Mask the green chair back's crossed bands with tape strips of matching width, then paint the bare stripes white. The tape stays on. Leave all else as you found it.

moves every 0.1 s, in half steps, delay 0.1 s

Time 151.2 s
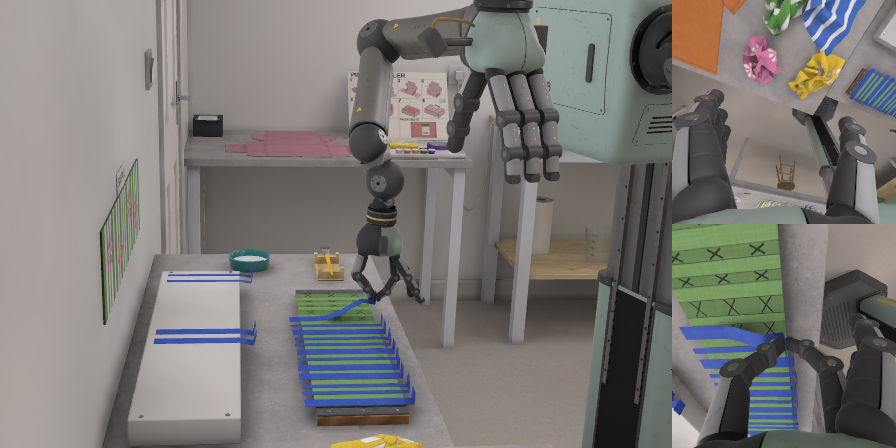C516 R524660693497600501599503510000t500494644i523578645m500507646r477589640e525539752 L542545492501600500461500592126t500576645i523426647m500426647r477426647e612468522

R510538501500500496500
R506518501501500497500
R503504501
hold
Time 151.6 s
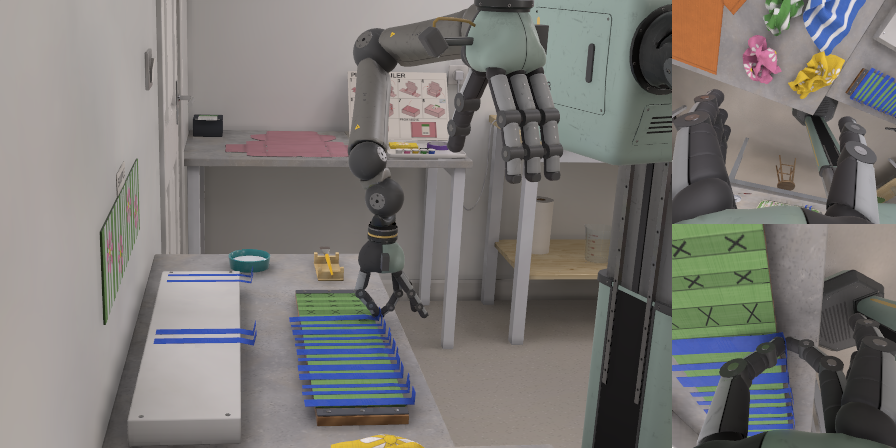C516 R526667694500600501600500510000t500494644i523578645m500507646r477589640e523543749 L542545492501600500461500592126t500576645i523426647m500426647r477426647e612468522

hold
hold
hold
hold
R504498500t500504498m500490496
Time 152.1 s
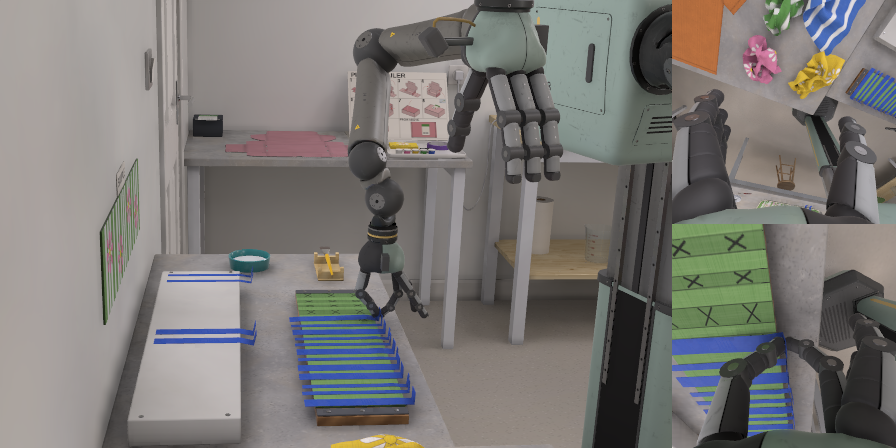C516 R526667694500600501600500510000t500494644i523578645m500507646r477589640e523543749 L542545492501600500460500592126t500576645i523426647m500426647r477426647e612468522

R506496501t500499500m500499500
Rm500501500
R504498500
R503500501t500500499m500501499
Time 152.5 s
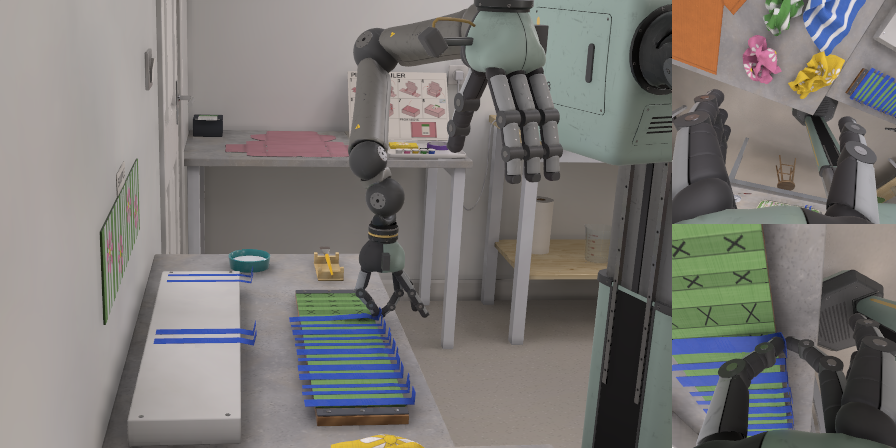C516 R526667694500600501600500510000t500491644i523578645m500508647r477589640e523543750 L542545492501600500460500592126t500576645i523426647m500426647r477426647e612468522

R500502500t500500499m500501499
R500504500t500496500i500502499m500505500r500501499
R500506500t500490500i500512494m500508500r500507495
Rt500488501i500517491m500507501r500508494
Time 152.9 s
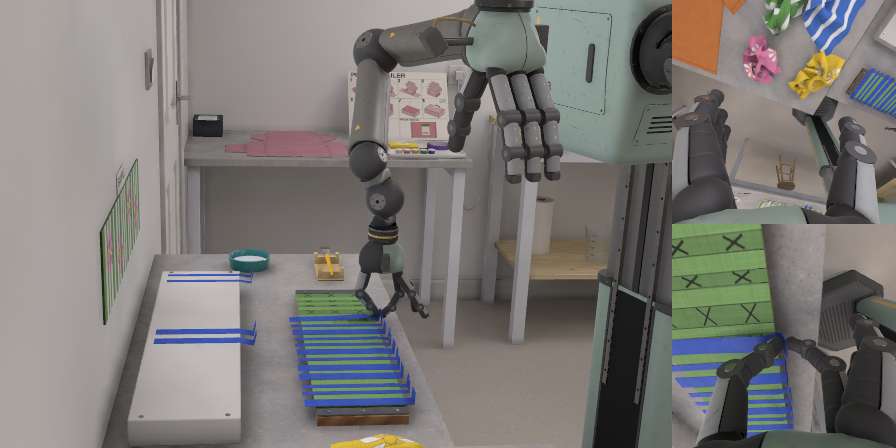C516 R526667694500600501600500510001t500491644i523578645m500510646r477589640e523543749 L542545492501600500460500592126t500576645i523426647m500426647r477426647e612468522

R499498503501500497500t500486502i500516490r500508494
R497480502500500493500t500486503i500511492r500507494
R494464501501500490500t500488503i500507494m500502500r500507494
R483460499502500480500t500498501i500508493m500501500r500506494
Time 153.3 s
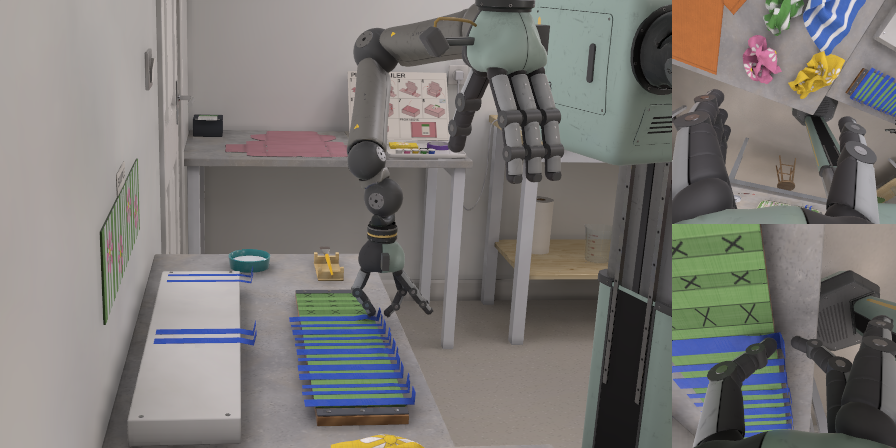C516 R526666694502600501599498510018t500480644i523595635m500516647r477596635e523543749 L542545492501600500460500592126t500576645i523426647m500426647r477426647e612468522

R470468497504500472500t500503500r500504496
R462490495504500472500t500505500i500504496r500504496
R460514496502500477500t500504500i500503497
R460530496501500486500i500503497r500504496
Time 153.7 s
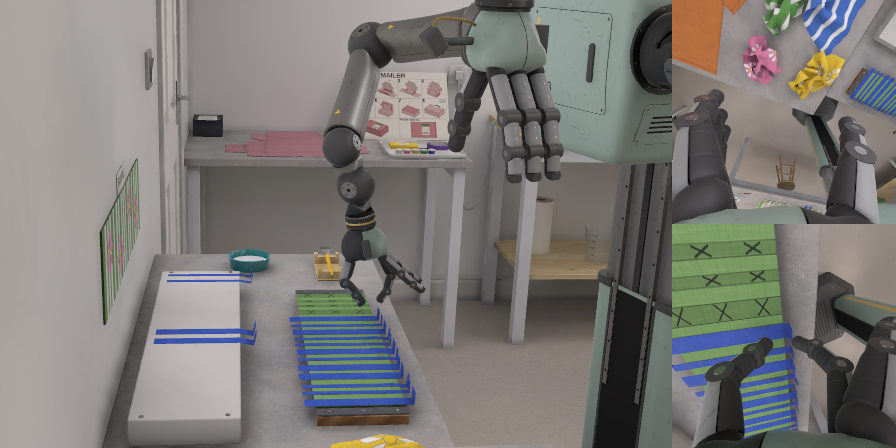C516 R521660693520598503598480510021t500478645i523600631m500517647r477598633e519540746 L542545492501600500460500592126t500576645i523426647m500426647r477426647e612468522

R460534496
R443522495e475510459
R423506493e473502456
R410500492e469502449
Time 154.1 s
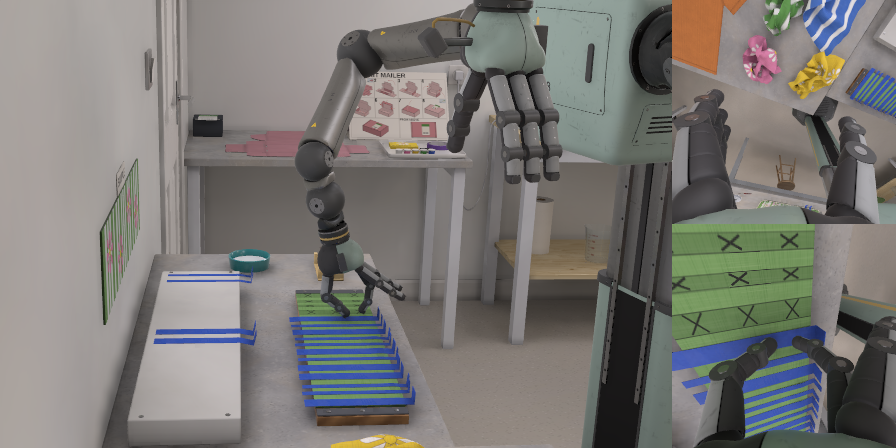C516 R511666692526596503596473510016t500484644i523600632m500517647r477598633e514543738 L542545492501600500461500592126t500576645i523426647m500426647r477426647e612468522

R412498491501500502500t500497501r500504496
R417478490501500509500t500496501
R425458485499500517500t500496501
R438454461497500525500t500498500r500507494
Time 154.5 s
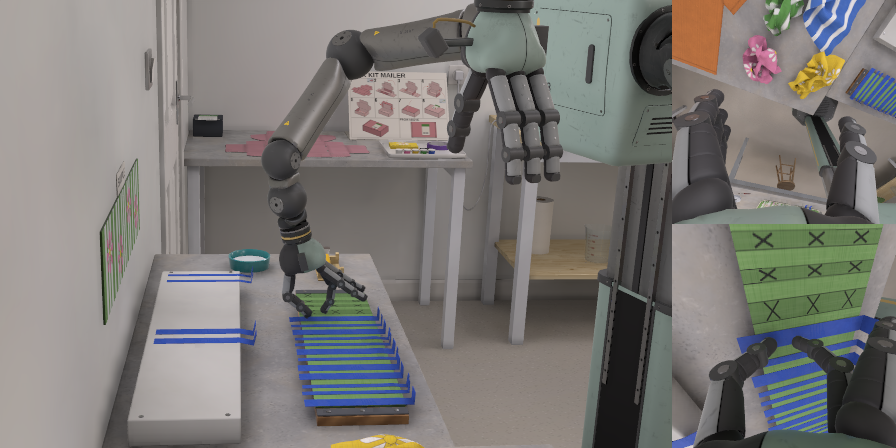C516 R492665690524597503597476509017t500482645i523600632m500517647r477598633e509542729 L542545492501600500460500592126t500576645i523426647m500426647r477426647e612468522

R455462431497500530500t500500501
R464472407497500530500t500501500i500504496r500504496
R469480397498500527500r500501499
R470484394498500527500
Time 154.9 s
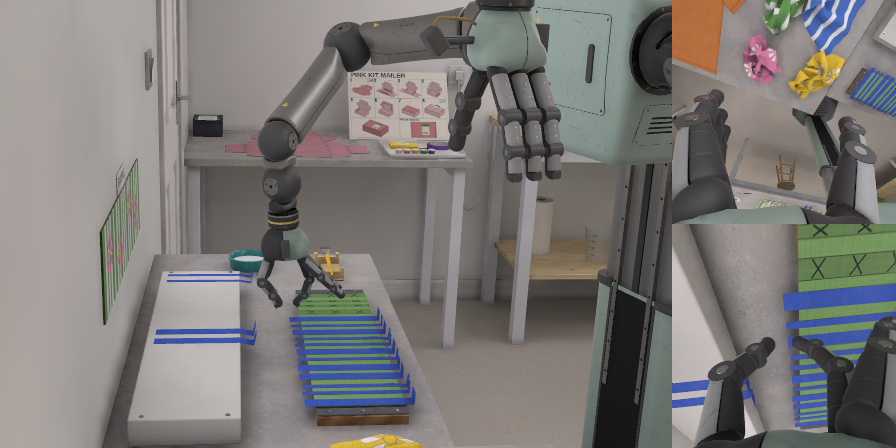C516 R480657677504600501599496510019t500481645i523600632m500517647r477603629e507539726 L543545493501600500460500592126t500576645i523426647m500426647r477426647e613468522

R470486398498500527500r500503497
R472492405497500525500r500503498e480506430
R472502421498500523500e484508432
R474516446498500515500r500501499
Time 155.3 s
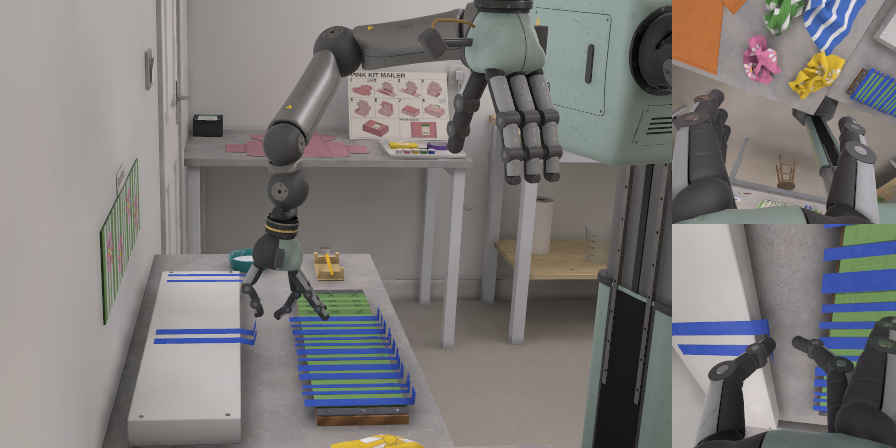C516 R472655654485599499598515510018t500481645i523600632m500517647r477602630e502540713 L542545492501600500461500592126t500576645i523426647m500426647r477426647e612468522

R481526477
R490518495
hold
R502500503
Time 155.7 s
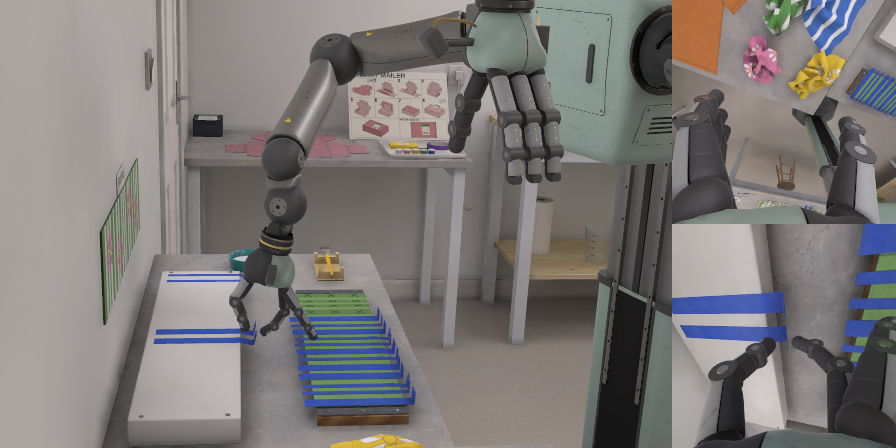C516 R468659646479598499597521510018t500481645i523600632m500517647r477603629e501543705 L542545492501600500461500592126t500576645i523426647m500426647r477426647e613468522

hold
hold
R501498502
hold
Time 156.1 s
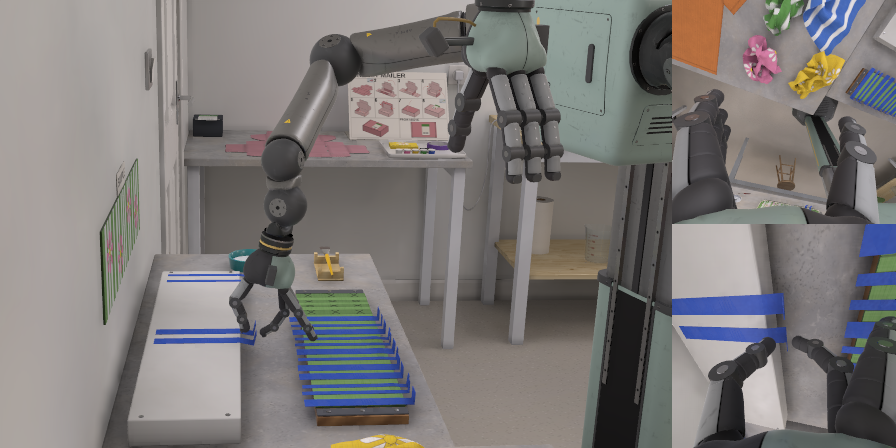C516 R468659647479598499597522510018t500481645i523600632m500517647r477603629e501543705 L542545492501600500461500592126t500576645i523426647m500426647r477426647e613468522

hold
hold
R499508503t500504500i500503498m500497500
R497516502t500505500m500495500
R498512501t500505500m500495500
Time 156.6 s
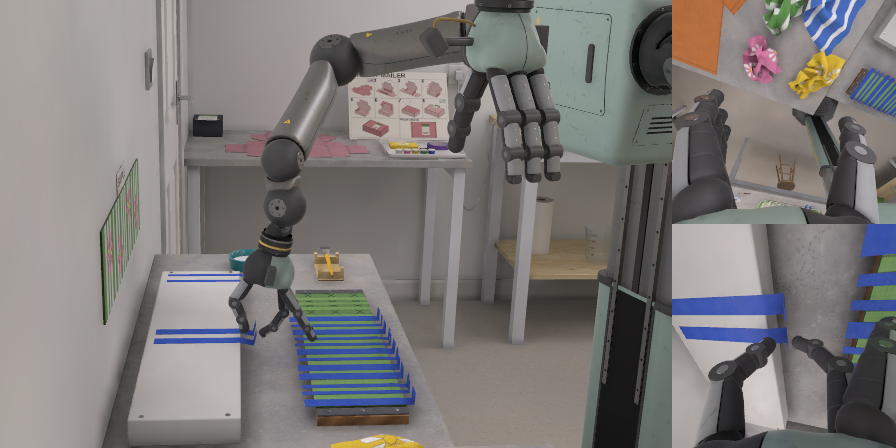C516 R467660647479598499597522510017t500482645i523600631m500516647r477603629e501544705 L542545492501600500461500592126t500576645i523426647m500426647r477426647e613468522

R501504502t500505500m500495500
Rt500505500m500495500
Rt500505500m500495500
Rt500505500m500500499
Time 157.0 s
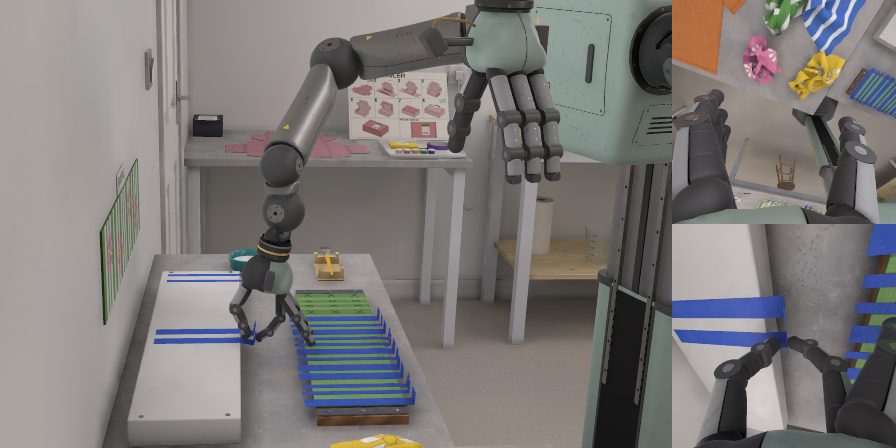C516 R467662647479598499597521510006t500488645i523602629m500511647r477603629e502545705 L542545492501600500461500592126t500576645i523426647m500426647r477426647e613468522

Rt500505500m500501499
Rt500502499m500495498r500499501
Rt500504497i500496503m500488496r500497503
Rt500508495i500494505m500482492r500494505
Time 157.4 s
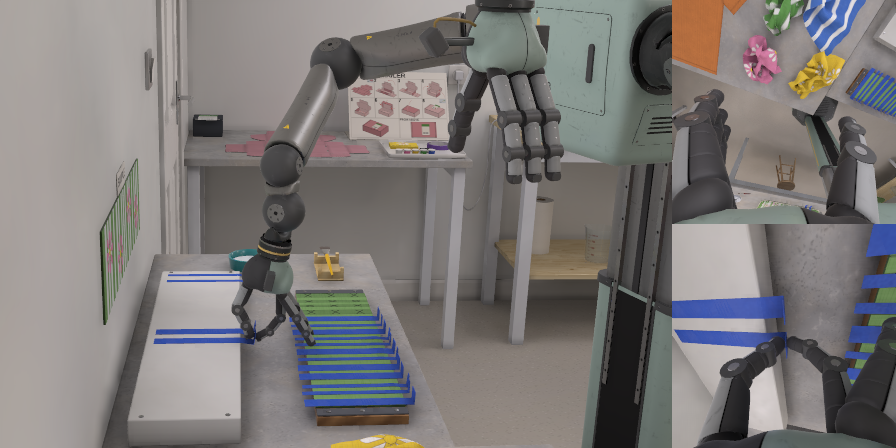C516 R467661647479598499597521510000t500492645i523602629m500510646r477603629e502545705 L542545492501600500460500592126t500576645i523426647m500426647r477426647e613468522

R500496500t500509495i500494505m500481491r500493506
R490482499i500494505r500494505
R478464499i500494505m500483492r500494505
R463448497i500493505r500494505
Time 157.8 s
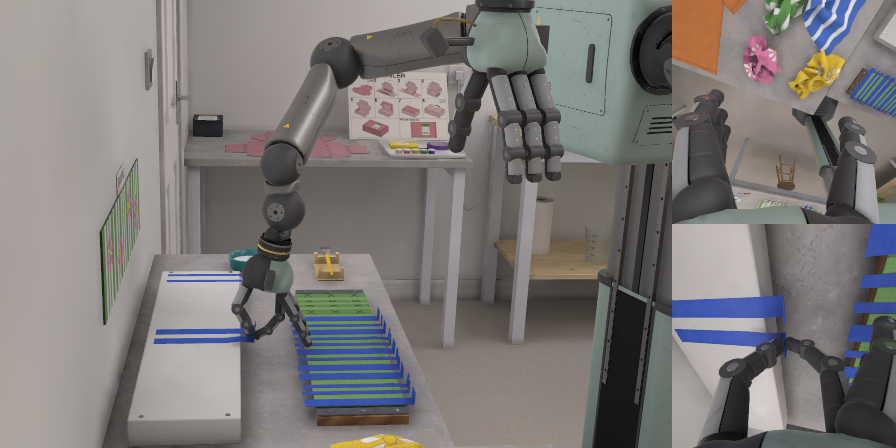C516 R467660647479598499597521510000t500494643i523596635m500507645r477596635e501544705 L542545492501600500461500592126t500576645i523426647m500426647r477426647e613468522

R456440497i500493504
R443430495i500494504r500496502
R437426494i500493504
R446426496
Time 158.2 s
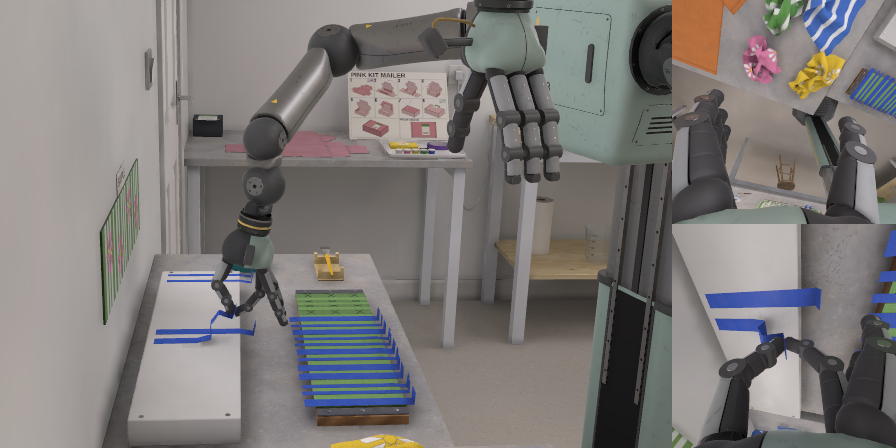C516 R456648646479598498597521510000t500493643i523588640m500506645r477588640e500538704 L542545492501600500461500592126t500576645i523426647m500426647r477426647e612468522

R458426497
R480430498i500497501
R498430501e498460501 Le491502501
R511432503i500497501
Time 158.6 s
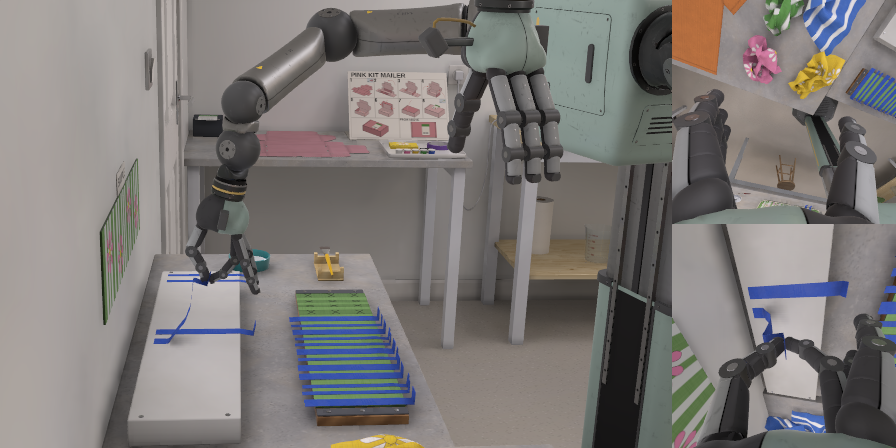C516 R447632645479598498597521510000t500493644i523582643m500506645r477584643e499530703 L542545492501600500461500592126t500576645i523426647m500426647r477426647e613468522

R518438506i500496501
R533456515
R546474528
R551490556
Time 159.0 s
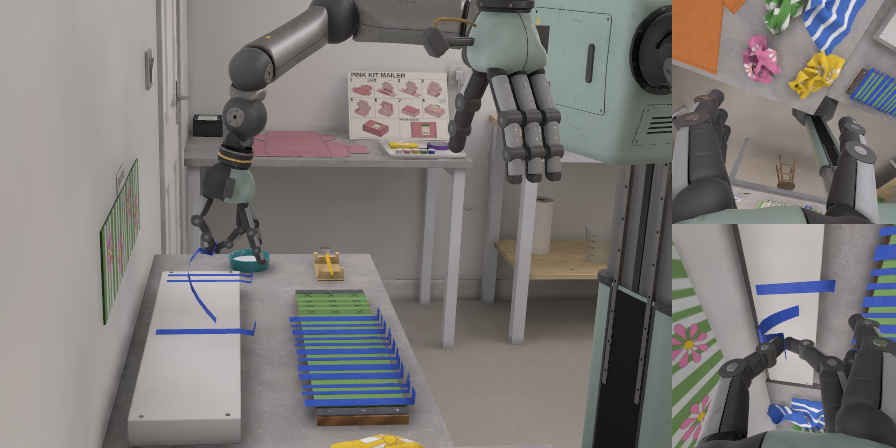C516 R451619646478598498597522510000t500493644i523577645m500506645r477584643e500523708 L542545492501600500460500592126t500576645i523426647m500426647r477426647e613468521

R548494578501500497500
R549498592
R549500592501500497500
R550500589501500497500
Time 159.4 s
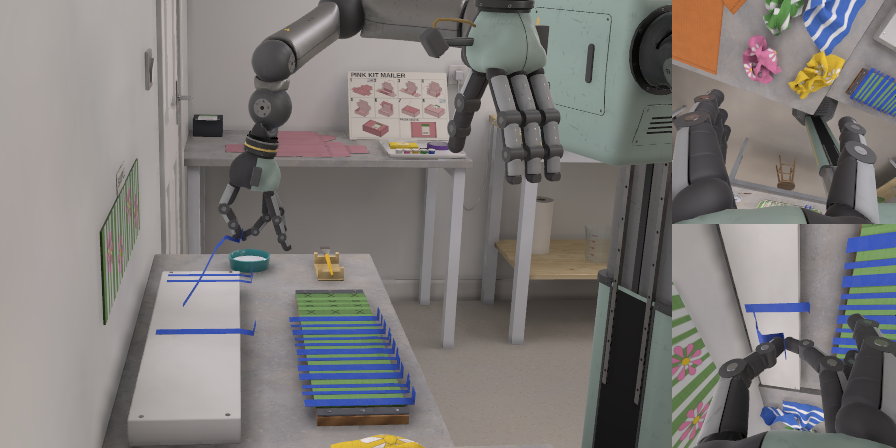C516 R461618661479598499597521510000t500493644i523577645m500506645r477584643e505522725 L542545492501600500461500592126t500576645i523426647m500426647r477426647e613468521

R551498591501500497500e547496579
R550498589501500497500
R550498589501500497500
R550504589501500497500
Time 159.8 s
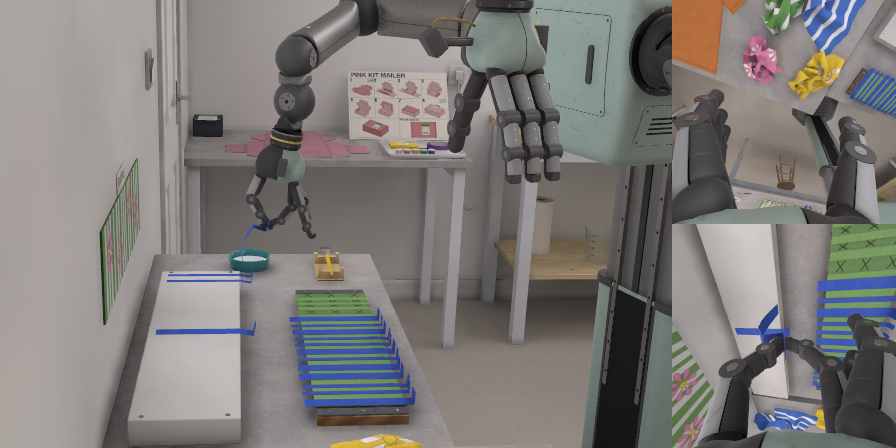C516 R472618681481598499598519510000t500493644i523577645m500506645r477584643e516522744 L542545492501600500460500592126t500576645i523426647m500426647r477426647e612468522

R550514584501500497500
R549546561
R549574531
R566574516501500497500
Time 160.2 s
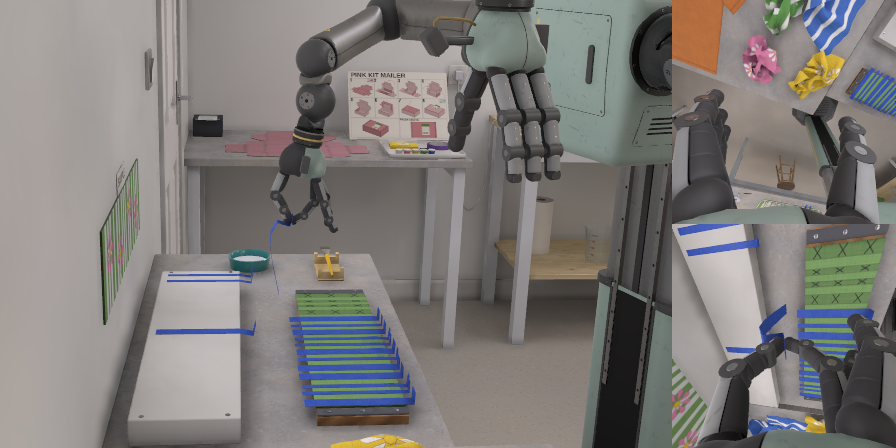C516 R482622698482598499598518510000t500493644i523577645m500506645r477584643e529526758 L543545493501600500460500592126t500576645i523426647m500426647r477426647e612468522

R583558510500500496500
R597540508500500496500
R605536510500500493500
R598544510499500491500e513506506
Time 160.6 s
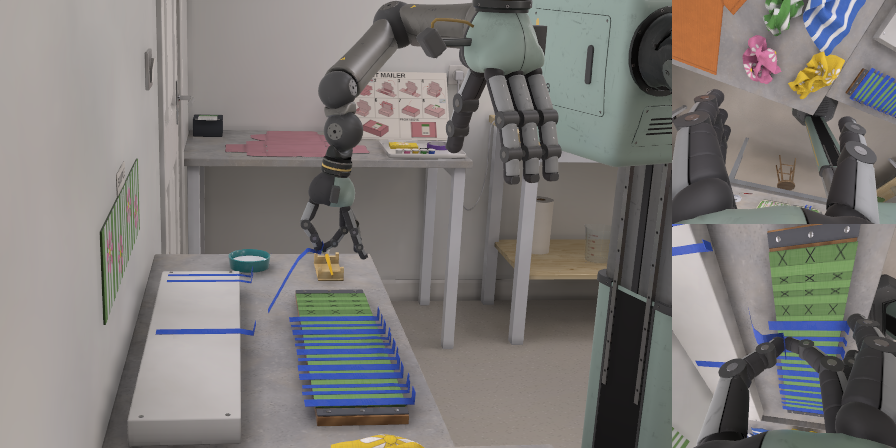C516 R499636701485599500598515510000t500493644i523577645m500506645r477584643e535530762 L542545492501600500461500592126t500576645i523426647m500426647r477426647e612468522

R588560509501500490500
R570572506501500490500
R557582505500500488500
R543576504501500490500
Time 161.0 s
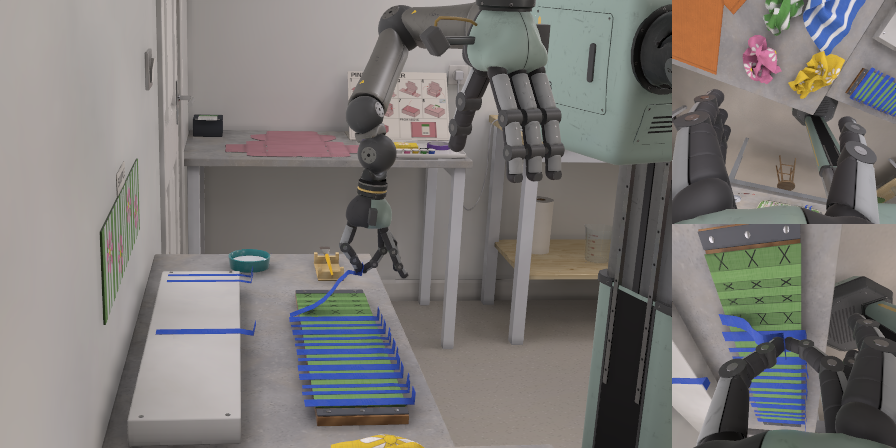C516 R519649703492600500599508510000t500493644i523577645m500506645r477584643e535532762 L543545492501600500460500592126t500576645i523426647m500426647r477426647e612468522

R530566503500500493500e480534479
R518552503499500494500e490534483
R511538503500500496500
R504518500501500497500
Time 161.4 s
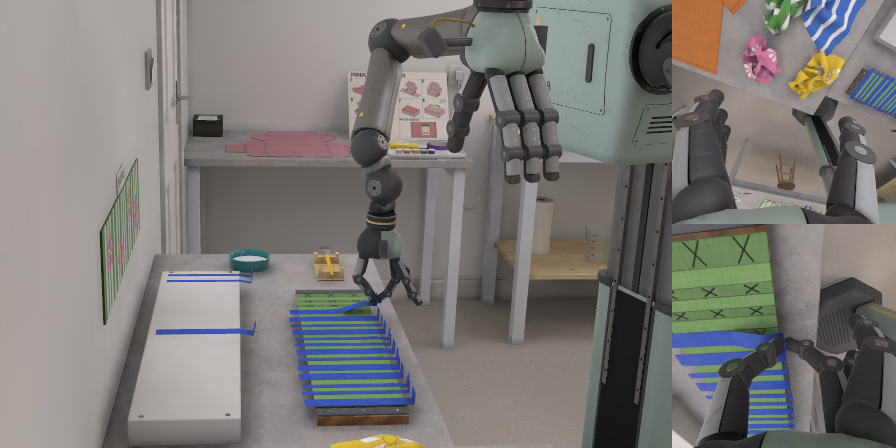C516 R525664703499600501599501510000t500493644i523577645m500506645r477584643e531539758 L542545492501600500461500592126t500576645i523426647m500426647r477426647e612468522

hold
hold
hold
hold
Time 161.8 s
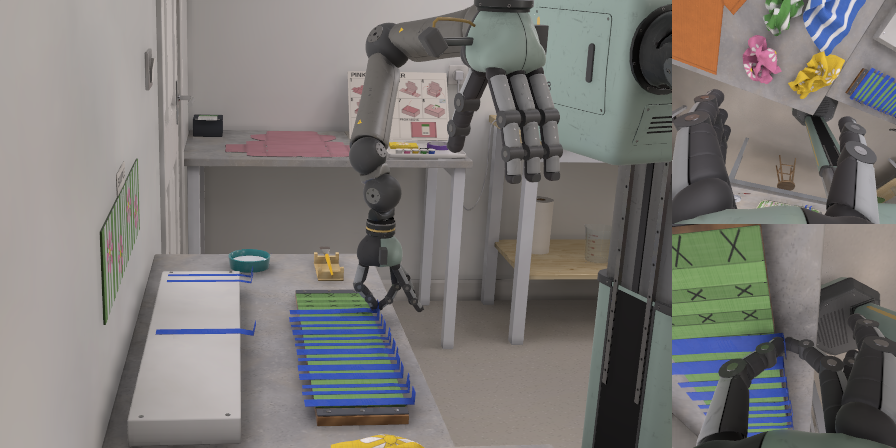C516 R526667703500600501600500510000t500493644i523577645m500506645r477584643e530541757 L542545492501600500460500592126t500576645i523426647m500426647r477426647e612468522

hold
hold
Rt500507497m500487494r500504498
Rt500502499m500496498r500501499
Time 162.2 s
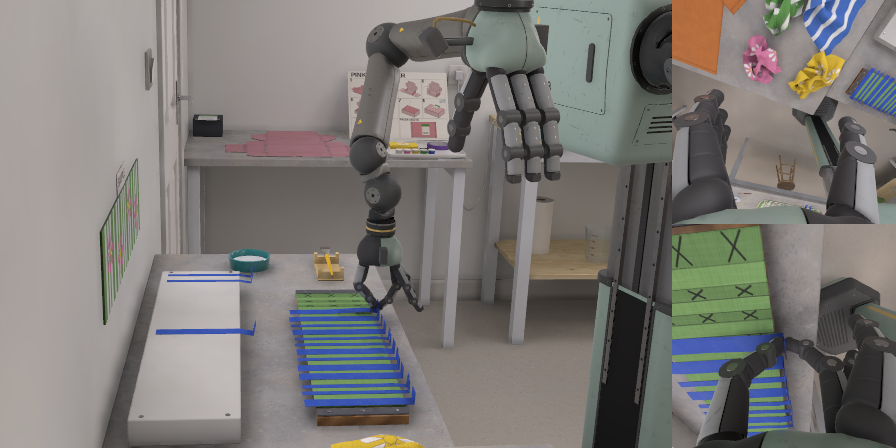C516 R526667703500600501600500510000t500493644i523577645m500506645r477584643e530541757 L542545492501600500460500592126t500576645i523426647m500426647r477426647e612468522

Rt500499500m500501500r500499500
Rr500499501
R501500502t500499500
R500502500t500499500m500500499
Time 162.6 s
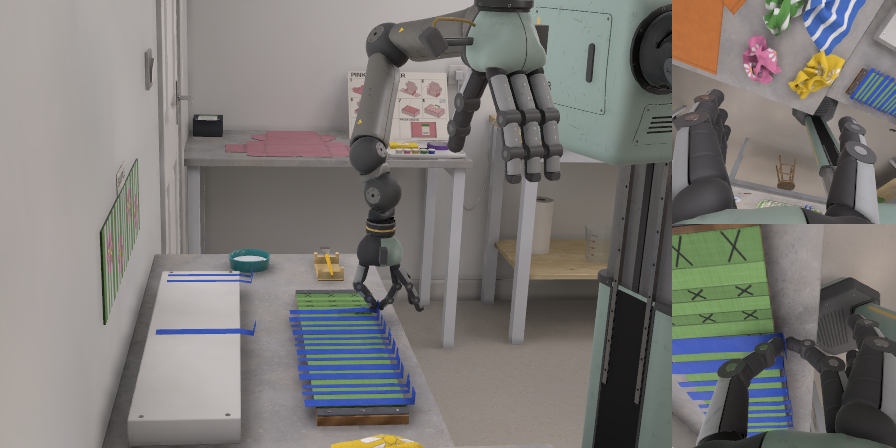C516 R526667703500600501600500510000t500492644i523577645m500508646r477584643e530541757 L542545492501600500460500592126t500576645i523426647m500426647r477426647e612468522

R500504500t500496500i500505498m500503500r500502499
R498504501t500491500i500510495m500508500r500508495
Rt500490501i500513493m500509501r500512491
R501498502499500498500t500489502i500516490m500506501r500509494
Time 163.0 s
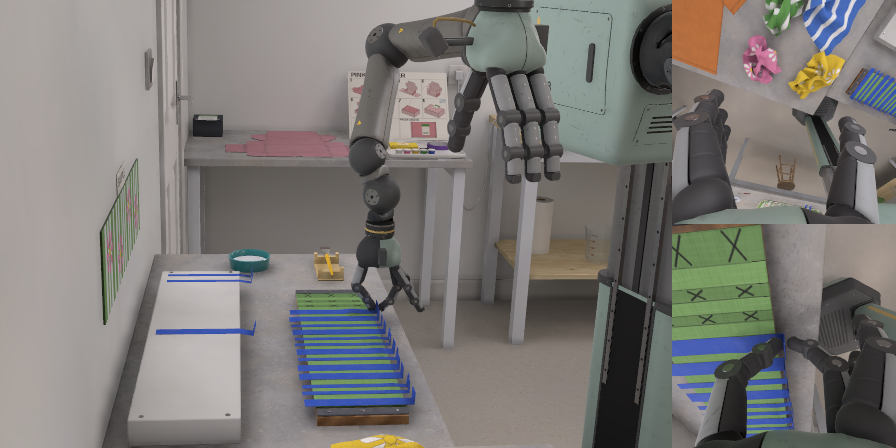C516 R525667703500600501599500510007t500488643i523583642m500513646r477589640e529541756 L542545492501600500461500592126t500576645i523426647m500426647r477426647e612468522

R501484502501500494500t500490502i500511493r500511491
R498468501501500490500t500492501i500508494
R487458498502500480500t500498500i500506496
R475464497502500473500t500502500i500505497r500504497
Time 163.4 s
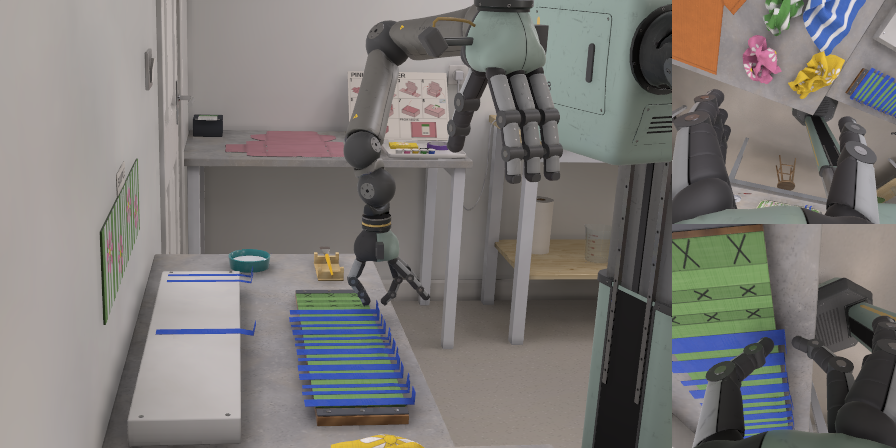C516 R525663704506600501599494510021t500478645i523597633m500517647r477600632e530540757 L542545492501600500461500592126t500576645i523426647m500426647r477426647e612468522

R465484496504500472500i500504497
R460506496503500475500
R467528497502500485500i500501499
R474540495i500503497r500501499
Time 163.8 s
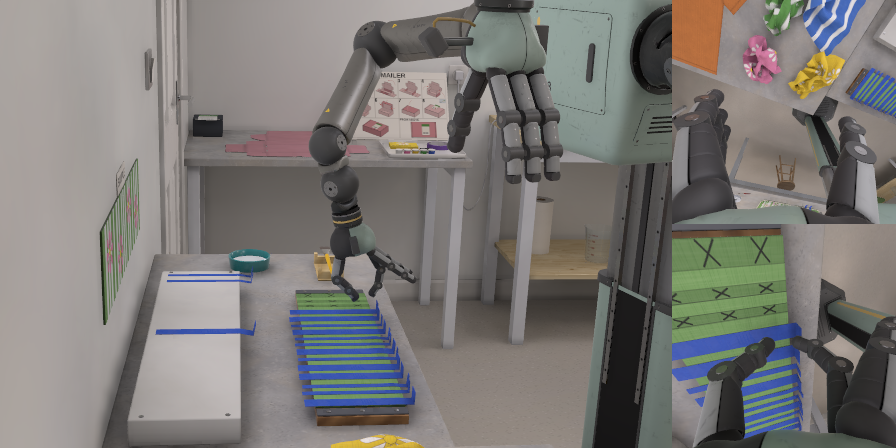C516 R517661703525597503596475509019t500480645i523600631m500517647r477601630e523540750 L542545492501600500460500592126t500576645i523426647m500426647r477426647e612468522

R457528496i500503497
R432508493r500502498
R415500491i500503497
R415500491e468504452
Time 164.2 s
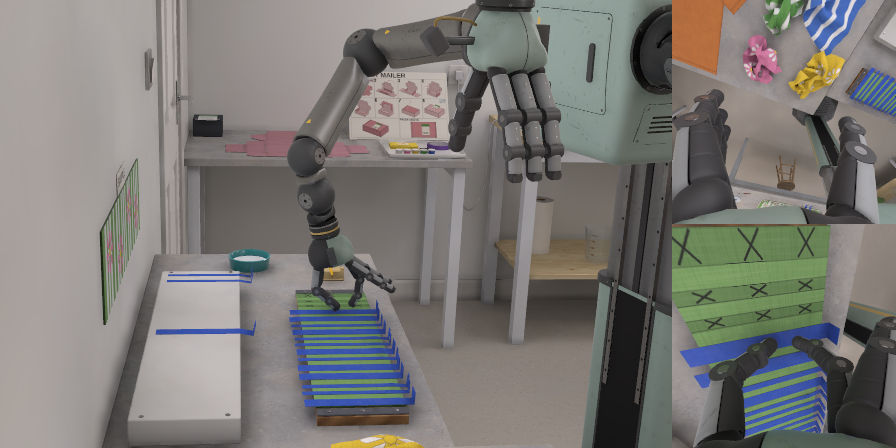C516 R506666701526596503596474509016t500483644i523600631m500517647r477601631e517543743 L543545492500600500460500592126t500576645i523426647m500426647r477426647e612468521

R418492492499500503500t500497501e471496457
R420480495500500507500
R428462509498500520500
R434448526497500530500t500499500
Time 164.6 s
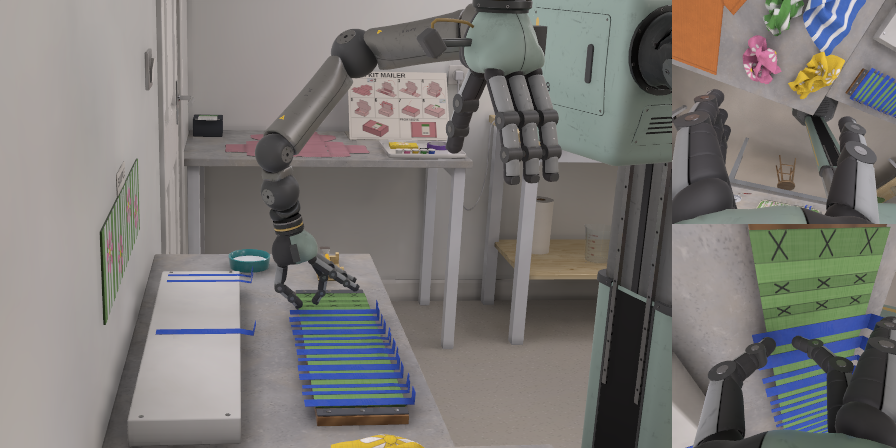C516 R487664700522597503597477509018t500481645i523600631m500517647r477601631e512543734 L542545492501600500460500592126t500576645i523426647m500426647r477426647e612468522

R444458553498500532500t500501500
R445472574497500533500
R447482582496500531500
R445484583497500533500
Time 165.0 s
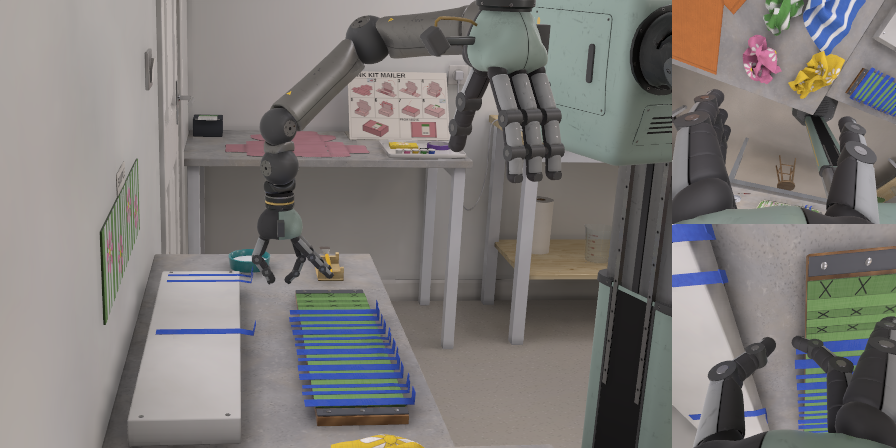C516 R474656712499600500600501510018t500481645i523600631m500517647r477601631e518537746 L543545492500600500460500592126t500576645i523426647m500426647r477426647e613468522

R447492575497500530500
R453502562499500524500
R465514535499500514500t500499500
R480524513500500507500
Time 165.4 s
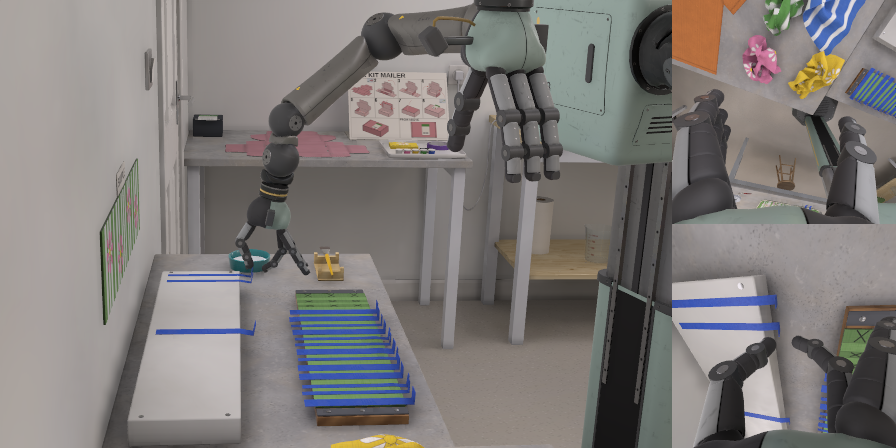C516 R462656727480598499598520510018t500482645i523600631m500517647r477601631e527535755 L542545493501600500460500592126t500576645i523426647m500426647r477426647e612468522

R490516499
hold
R502498499
hold
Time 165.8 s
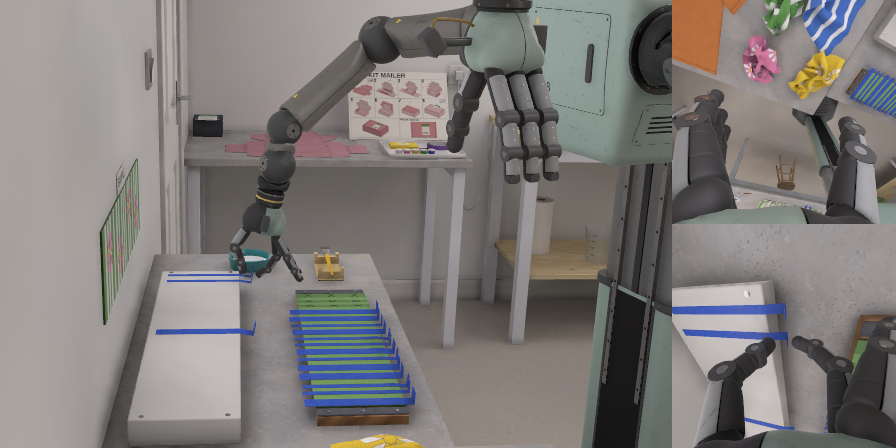C516 R459659728478598499597522510018t500481645i523600631m500517647r477601631e526537754 L542545492501600500461500592126t500576645i523426647m500426647r477426647e612468522

hold
hold
hold
hold
hold
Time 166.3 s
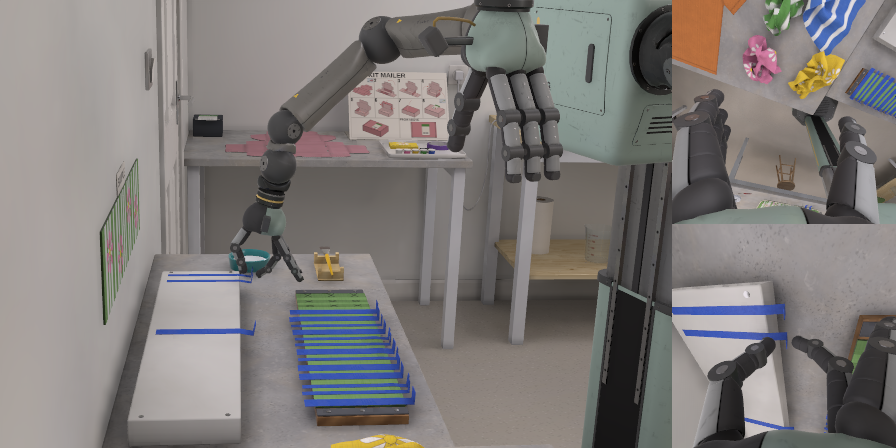C516 R460659728478598499597522510018t500481645i523600631m500517647r477601631e526537754 L542545493501600500460500592126t500576645i523426647m500426647r477426647e612468522

R503496498
hold
hold
hold
R500508500t500503500i500502498m500496500r500502498e488500488
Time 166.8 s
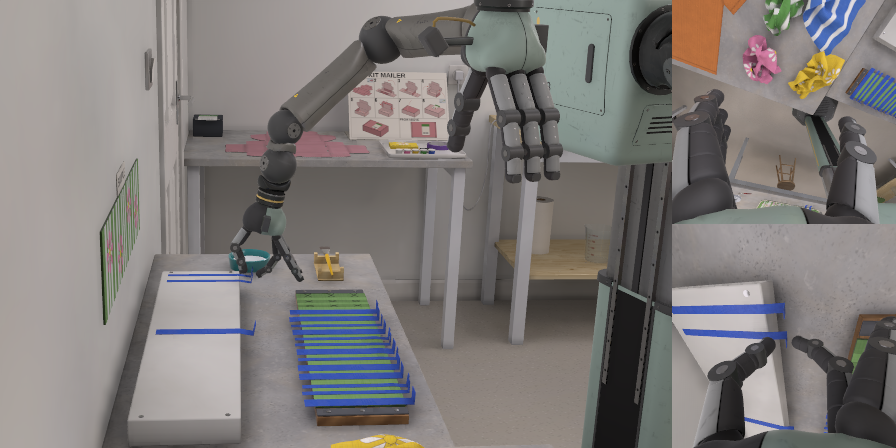C516 R460659728478598499597522510018t500481645i523600631m500517647r477601631e526537754 L542545493501600500461500592126t500576645i523426647m500426647r477426647e612468522

R499516498t500505500m500495500
R499510498m500495500
Rt500505500m500495500
Rt500505500m500495500
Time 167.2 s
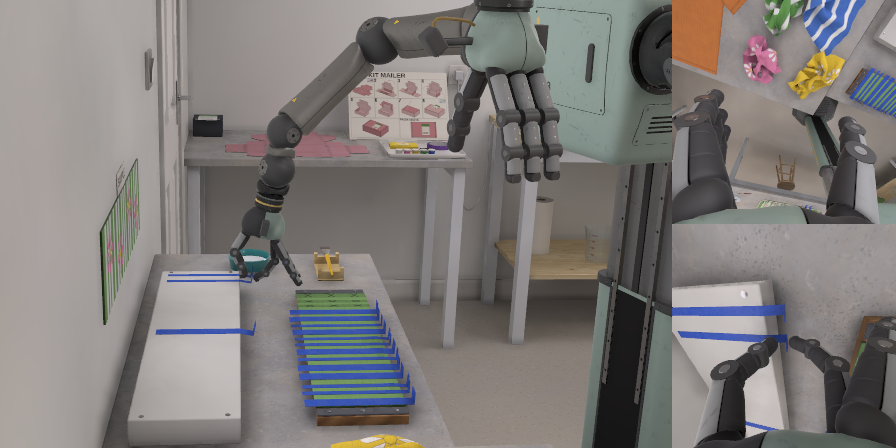C516 R459661728478598499597522510011t500484645i523600632m500513647r477600631e524538752 L542545492501600500460500592126t500576645i523426647m500426647r477426647e612468522

R503498501t500505500m500495500
Rt500505500m500499500
Rt500505500
Rt500505500
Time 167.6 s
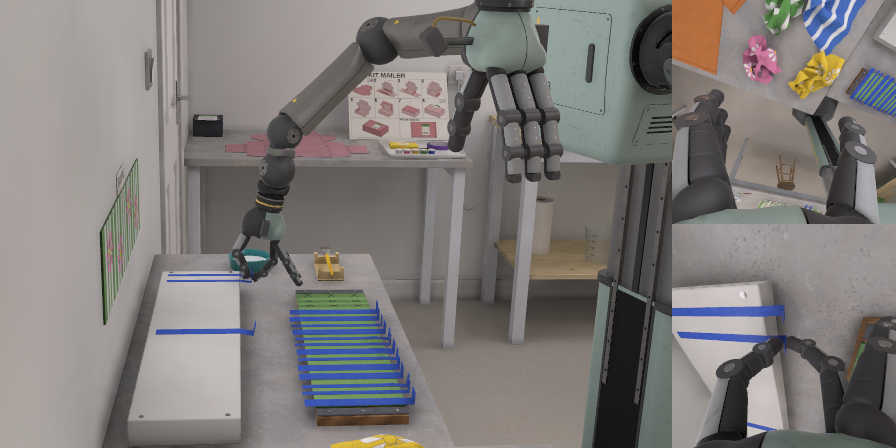C516 R459661728478598499597522510002t500489645i523600632m500509647r477600631e524538752 L542545493501600500461500592126t500576645i523426647m500426647r477426647e612468522

Rt500502499m500493498r500502498
Rt500505497i500500499m500486494r500499500
R502496499t500508495i500497502m500480490r500496503
R492482498t500509495i500495504m500480490r500494505
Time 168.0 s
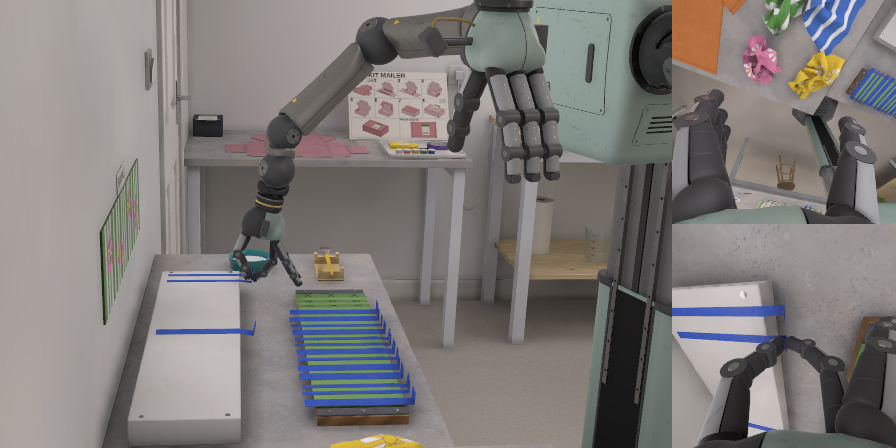C516 R459661728478598499597522510000t500493644i523599633m500508647r477599632e524538752 L542545492501600500461500592126t500576645i523426647m500426647r477426647e612468522

R480464498t500510495i500495504r500495504
R467450497i500497502m500482491r500497502
R456438497i500498501r500497502
R445430494i500498501
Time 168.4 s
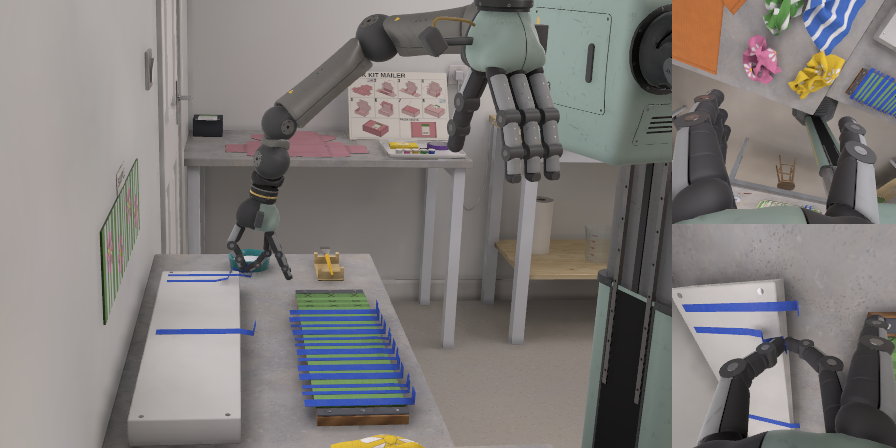C516 R455655727478598498597522510000t500494644i523591639m500507646r477591638e524536752 L542545493501600500460500592126t500576645i523426647m500426647r477426647e612468522

R439426493i500496502r500497502
R446426493i500495503
R459426495i500495503
R480428498i500495503
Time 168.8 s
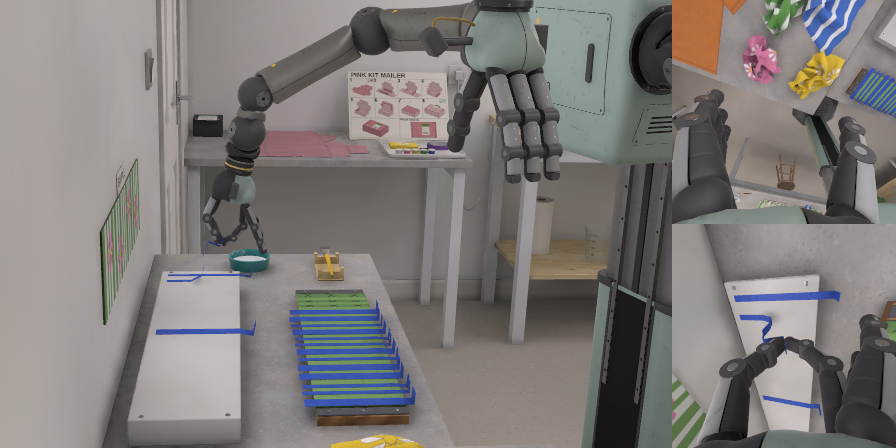C516 R442639726478598498597522510000t500494644i523587641m500507646r477588640e520532748 L542545492501600500461500592126t500576645i523426647m500426647r477426647e612468522

R497428499
R510430501
R518436503
R535456500
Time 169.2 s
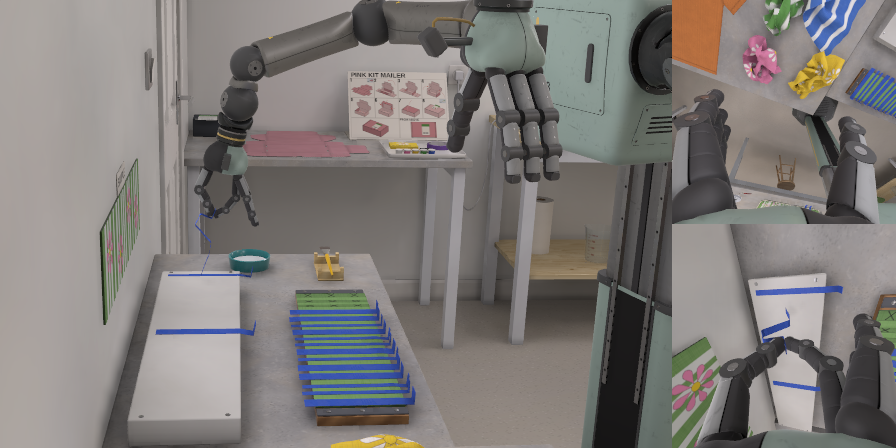C516 R440624726478598498597522510000t500494644i523582644m500507646r477588641e521527750 L542545492501600500461500592126t500576645i523426647m500426647r477426647e612468522

R551474492
R559486482501500497500
R563494473
R564498467501500497500
